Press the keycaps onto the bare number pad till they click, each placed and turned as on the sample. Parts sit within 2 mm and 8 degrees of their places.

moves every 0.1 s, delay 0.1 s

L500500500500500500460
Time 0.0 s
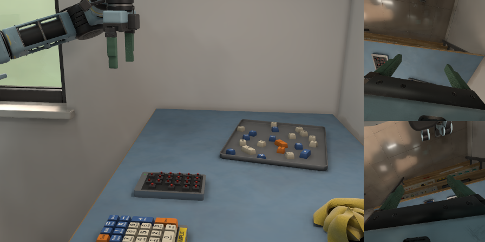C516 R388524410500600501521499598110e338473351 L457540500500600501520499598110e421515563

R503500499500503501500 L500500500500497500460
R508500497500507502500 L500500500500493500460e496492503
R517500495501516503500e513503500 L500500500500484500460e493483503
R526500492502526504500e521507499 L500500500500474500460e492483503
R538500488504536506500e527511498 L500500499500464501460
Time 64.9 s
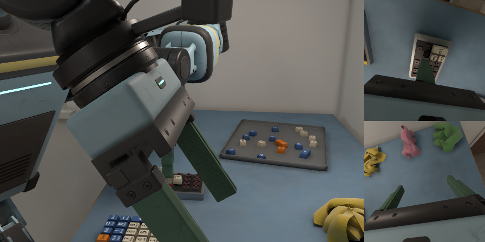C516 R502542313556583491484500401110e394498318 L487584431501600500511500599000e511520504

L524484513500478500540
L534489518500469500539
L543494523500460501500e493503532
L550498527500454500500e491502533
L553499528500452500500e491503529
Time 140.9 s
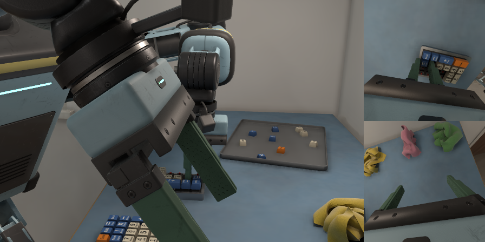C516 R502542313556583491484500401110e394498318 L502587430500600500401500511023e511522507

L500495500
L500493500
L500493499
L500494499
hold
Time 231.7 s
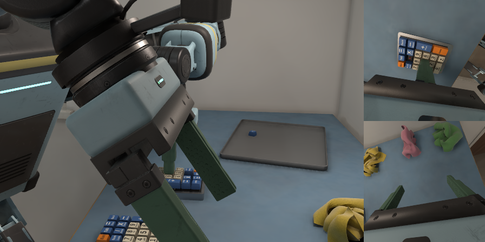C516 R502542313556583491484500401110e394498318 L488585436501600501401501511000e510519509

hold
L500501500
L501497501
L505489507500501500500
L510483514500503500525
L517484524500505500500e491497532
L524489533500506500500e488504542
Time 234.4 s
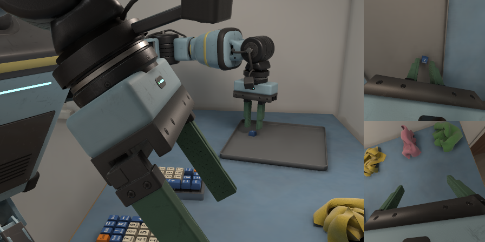C516 R502542313556583491484500401110e394498318 L546586516501600501419500559025e481536559

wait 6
L500501500
L500502500
L499505500
L499508500
L500509500
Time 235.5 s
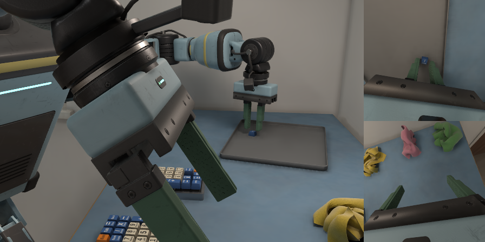C516 R502542313556583491484500401110e394498318 L545587516500600501419500559025e481536559

L500508500
L500506500
L500504500
hold
hold
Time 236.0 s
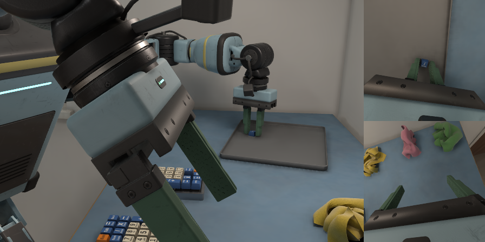C516 R502542313556583491484500401110e394498318 L545591516501600501419500559025e481536559

L500500500500500500489
hold
hold
L500500500500500500494
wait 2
L500495500
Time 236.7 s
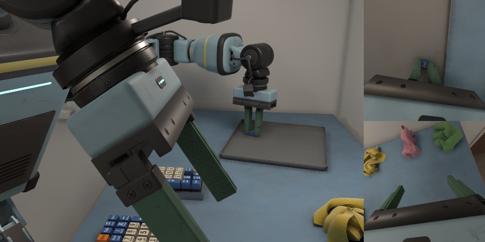C516 R502542313556583491484500401110e394498318 L545591516501600501419500559017e481536559

L500489499500499500500
L498480497500498500500
L496474494500495500500
L491476485500489500500
L485481474500482500500
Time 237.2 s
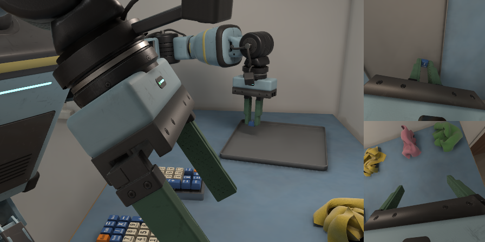C516 R502542313556583491484500401110e394498318 L544581514501600501416500554017e481535559

L478489462500473501500
L472496454499466501500
L470500451500463501500
L470500451500463501500
Re500500500 L471500451499463500500e518491482
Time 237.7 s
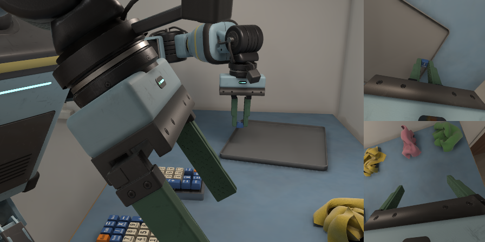C516 R502542313556583491484500401110e394498318 L531578491500600501400500501017e486534555

L471500451499463500500
L471499450500463500500
L471501451500463501500
L471502451499463500500e522489467
L471502451499463500500e522488462
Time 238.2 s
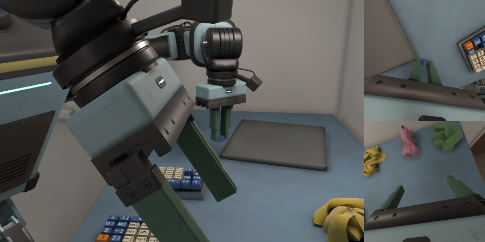C516 R502542313556583491484500401110e394498318 L515578464500600501422501437017e497529542

L471503451500463500500e522489456
L472506453500464500500e520492454
L474507456500467500500e516491456
L480507466500473500500
L486506476500481500500
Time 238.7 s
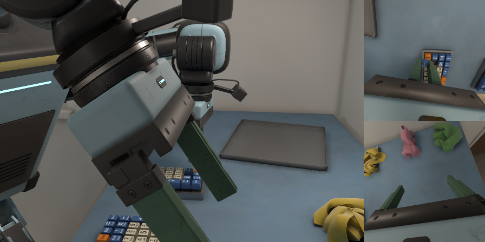C516 R502542313556583491484500401110e394498318 L500581439501600501475501403017e508523519

L492503487499490500500
L497502495499496500500
hold
hold
L500500500
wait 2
L500501500
L500503500
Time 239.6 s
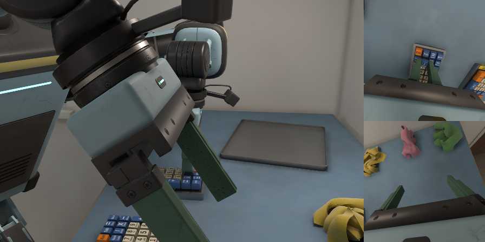C516 R502542313556583491484500401110e394498318 L497582434501600500488500401017e510523511

L500505500
L500505500
L500504500
L500503500
L500502500500499500500
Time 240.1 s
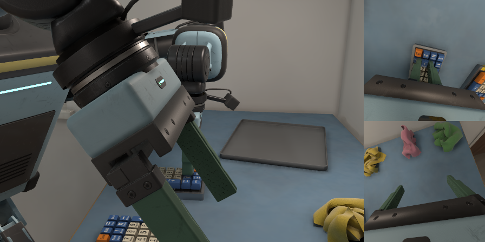C516 R502542313556583491484500401110e394498318 L497584434501600500488501401017e510524511

hold
hold
L500500500500500500514
L500500500500500500505
hold
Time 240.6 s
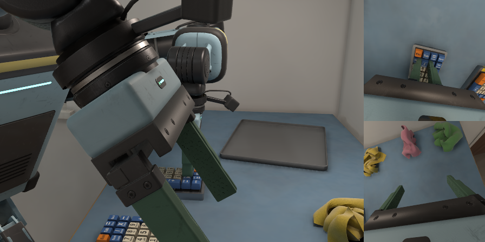C516 R502542313556583491484500401110e394498318 L497585434501600501489501401020e510524511

hold
L500499499
L500497499
L500496500
L500497501
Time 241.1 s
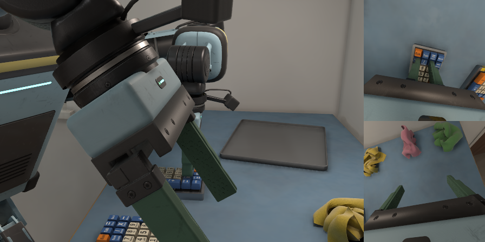C516 R502542313556583491484500401110e394498318 L497584434501600500489501401022e510524511

hold
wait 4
L500501499
hold
hold
hold
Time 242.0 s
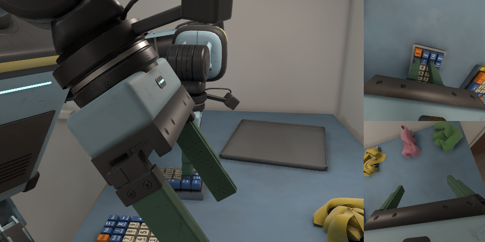C516 R502542313556583491484500401110e394498318 L497584434501600501489501401022e510524511

L500500500500500500478
hold
hold
hold
hold
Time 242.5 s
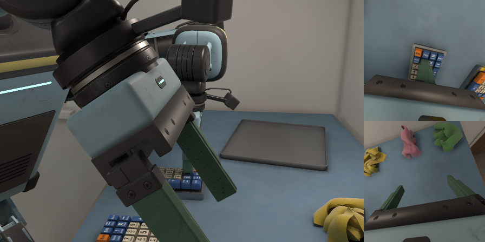C516 R502542313556583491484500401110e394498318 L497584434501600501489501401000e510524511

L500501500
L500503500
L500505500
L500505500
L500504500
L500504500
hold
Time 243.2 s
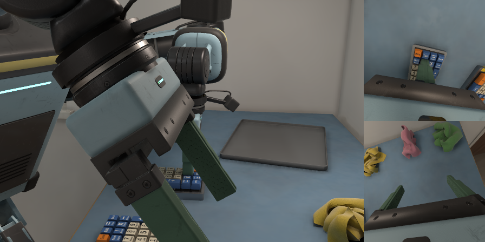C516 R502542313556583491484500401110e394498318 L497585434501600500489501401000e511524510

hold
L500500500
L500494500
L500482500
L499471500500501500540
L499463498500501500540
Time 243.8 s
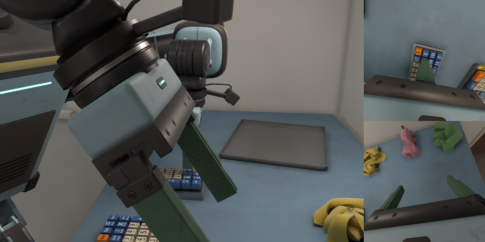C516 R502542313556583491484500401110e394498318 L498580434501600501489501401000e510523511

L499461496500500500540e496479496
L498466495500500500540
L498474496500501500540
L499485497500501500540
L499494498500500501540
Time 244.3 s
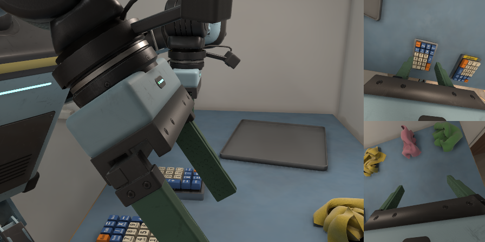C516 R502542313556583491484500401110e394498318 L497562432501600500488500401062e509514509

L500498499500500501540
L501499500500500500500
hold
hold
hold
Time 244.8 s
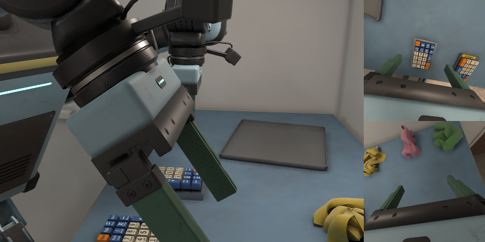C516 R502542313556583491484500401110e394498318 L497562432501600500488500401109e509514508

hold
hold
hold
hold
hold
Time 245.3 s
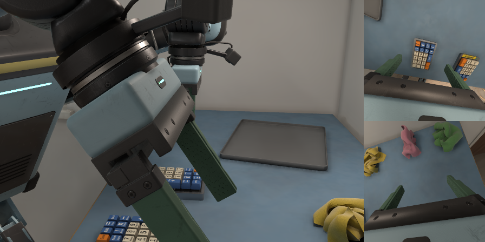C516 R502542313556583491484500401110e394498318 L497562432501600500488500401109e509514508

hold
hold
hold
hold
hold
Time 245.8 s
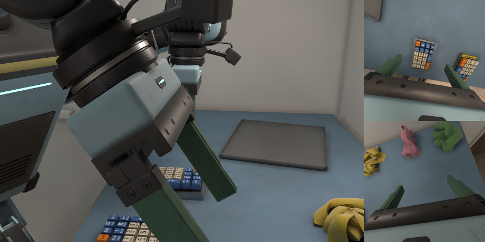C516 R502542313556583491484500401110e394498318 L497562432501600500488500401109e509514508

done
